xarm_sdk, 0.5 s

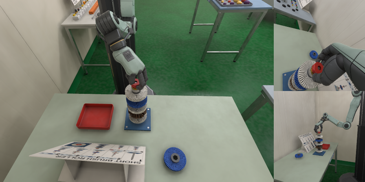R 491 -260 335, 0 -1 -100, 99 11 0, 38, tips 19 26 149, 31 83 150, 8 85 150, -13 52 68. Base. Camera 867 -500 783, -55 36 -75, 58 81 -4
arm.set_servo_cartesian([491.0, -260.5, 334.9, 179.9, 0.5, 96.0])
arm.set_gripper_position(282)
arm.move_thumb(19.5, 26.5, 148.6)
arm.move_index(31.4, 82.9, 149.6)
arm.move_middle(7.7, 84.7, 149.7)
arm.move_ring(-13.3, 51.7, 67.7)
base.move(0.0, 0.0, 0.0)

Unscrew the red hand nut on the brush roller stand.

arm.set_servo_cartesian([491.4, -260.7, 335.2, 179.9, 0.2, 134.4])
arm.set_gripper_position(299)
arm.move_thumb(19.8, 25.3, 148.6)
arm.move_index(31.3, 84.3, 149.8)
arm.move_middle(7.6, 85.8, 149.8)
arm.move_ring(-13.2, 51.8, 67.7)
base.move(-0.1, 0.0, 0.0)
